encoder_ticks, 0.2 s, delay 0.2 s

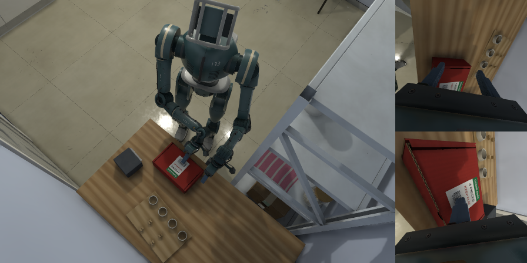R joints 42 -9 -66 73 -11 -95 -5, 526 51 101, 67 -27 -69, 63 -29 72, 0. L joints 40 12 -12 90 25 -101 84, 589 201 192, 40 -17 -90, 84 -34 43, 75. Torso joints 503. Base. Camera 984 169 1671, -38 -6 -92, -32 95 7
2525,1948,1296,2881,1918,968,1989,0,2500,2187,1916,3070,2331,899,2998,75,503,0,0,2048

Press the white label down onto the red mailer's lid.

2516,1945,1289,2870,1911,977,1998,4,2501,2187,1916,3068,2331,900,2997,75,503,0,0,2048
